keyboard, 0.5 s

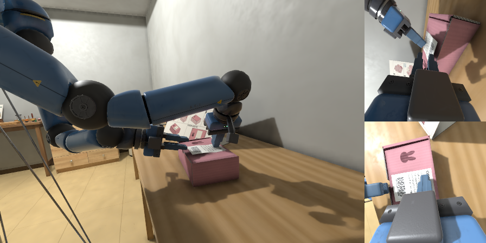R 101 175 531, -11 81 58, 98 0 20, 0. L -7 163 508, 95 24 21, -24 97 -5, 16. Base. Camera 264, -1 18 98, 100 7 0

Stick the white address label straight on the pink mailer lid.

R> a5 r12 s1 z20 L> a16 r24 w75 k2 j7
